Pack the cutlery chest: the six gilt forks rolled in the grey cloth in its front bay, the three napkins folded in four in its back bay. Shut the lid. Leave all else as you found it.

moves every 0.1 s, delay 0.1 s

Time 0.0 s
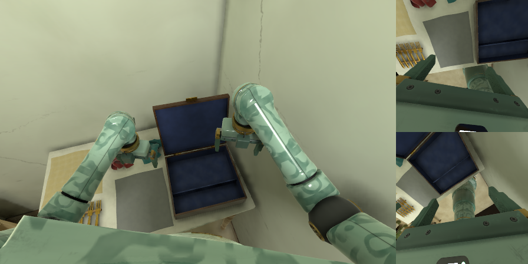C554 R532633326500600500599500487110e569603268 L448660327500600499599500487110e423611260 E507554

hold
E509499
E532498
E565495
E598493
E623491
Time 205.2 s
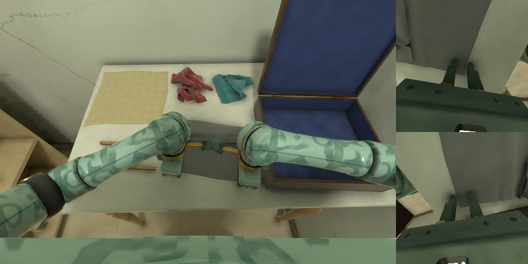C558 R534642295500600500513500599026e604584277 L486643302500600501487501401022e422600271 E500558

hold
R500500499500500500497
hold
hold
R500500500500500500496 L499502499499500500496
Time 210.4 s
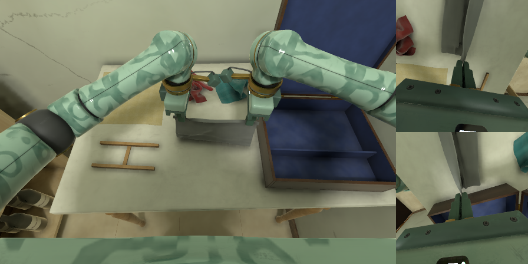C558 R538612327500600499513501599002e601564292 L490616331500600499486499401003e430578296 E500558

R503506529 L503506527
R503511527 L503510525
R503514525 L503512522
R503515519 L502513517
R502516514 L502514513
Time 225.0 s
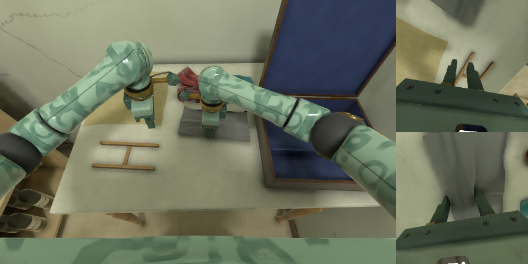C558 R512642339500600500509500600052e569580295 L466621330500600499516499401023e413584286 E500558

hold
R500499499
R500499499500500500497
hold
R500500500500500500497
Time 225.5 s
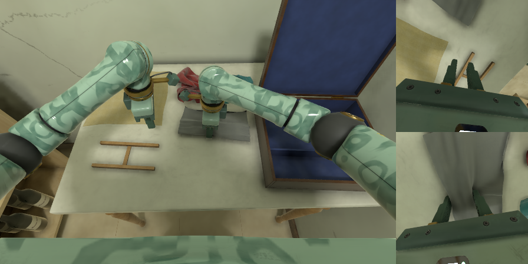C558 R512642339500600500509500600047e569580295 L466621330500600499516499401023e413584286 E500558

hold
R500499500500500500497
hold
hold
R500500499500500500497
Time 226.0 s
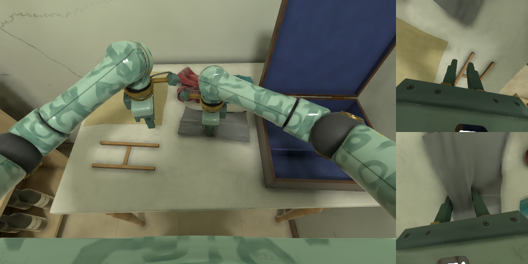C558 R512642339500600500509500600041e569580295 L466621330500600499516499401023e413584286 E500558

hold
R500500499500500500497
hold
R500500500500500500497
hold
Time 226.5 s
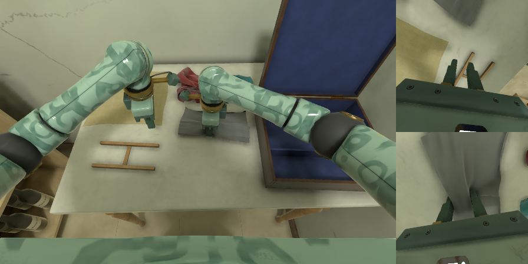C558 R512642339500600500509500600035e569580295 L466621330500600499516499401023e413584286 E500558

R500499500500500500497
hold
R501500499500500500497
hold
R500500499500500500497
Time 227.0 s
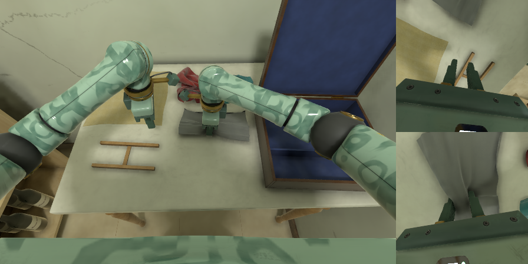C558 R512641339500600500509500600028e569580295 L466621330500600499516499401023e413584286 E500558

hold
R500500500500500500497
hold
R500500500500500500497
hold
